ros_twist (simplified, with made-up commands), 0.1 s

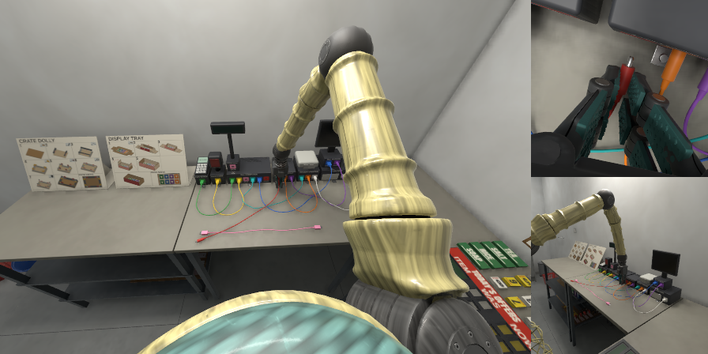R 751 -446 48, 5 -2 -100, -41 -91 0, 12. Base. Head -27 42. Camera 125 -39 762, 66 -34 -67, -46 -89 0

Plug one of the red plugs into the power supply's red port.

twist: {linear: {x: 0.038, y: -0.016, z: 0.002}, angular: {x: 0.00, y: 0.00, z: 0.00}}
gripper: {position: 0.000}
cmd_vel: {linear: {x: 0.000, y: 0.000}, angular: {z: 0.00}}
head: {pan: 0.00, tilt: 0.00}
